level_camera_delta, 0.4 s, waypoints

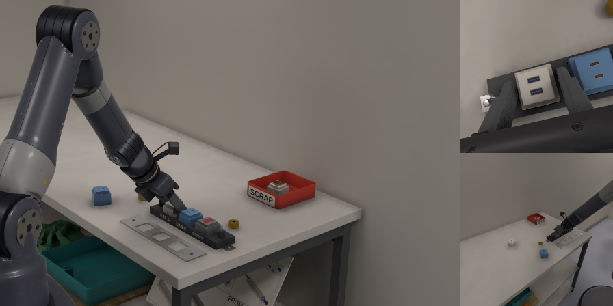R -111 737 1672, 47 79 40, 65 0 -76, 49. Base. Camera 772, 1 34 94, 100 -3 0

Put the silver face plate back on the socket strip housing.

R501490501500500500499
